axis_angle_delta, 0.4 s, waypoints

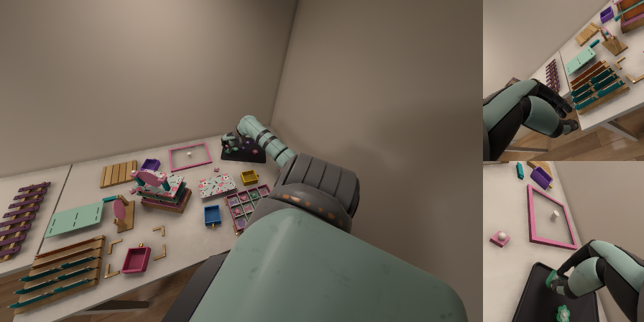R 407 -556 58, 0 0 -100, 99 15 0, 4, tips 13 28 104, 13 51 105, 6 37 56. L 423 238 195, 0 0 -100, -93 38 0, 14, tips 13 -26 105, 17 -52 106, 3 -52 106. Base. Head -59 46. Camera 65 -70 637, 31 -59 -75, -85 -52 5

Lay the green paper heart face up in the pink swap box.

right position: -2.6 1.6 2.3; rotation: 0.00 0.00 1.00 9.3; gripper: 0.0; thumb: 0.0 0.3 -0.1; index: 0.0 -0.4 -0.1; middle: 0.0 0.0 0.0
left position: 0.0 0.0 0.0; gripper: 1.4; thumb: 0.0 0.0 0.0; index: 0.0 -0.1 0.0
base: 0.0 0.0 0.0
head: 0.1 0.0
